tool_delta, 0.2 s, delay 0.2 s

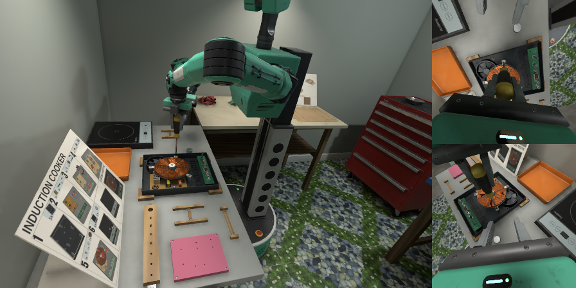R -121 463 1022, -18 71 -68, -97 0 26, 45. L -117 454 895, 0 100 0, 98 0 -20, 29. Base. Camera 661, 6 50 86, 99 -12 0

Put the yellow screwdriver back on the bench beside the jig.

R500500500 L493499470502505482471 B500500500
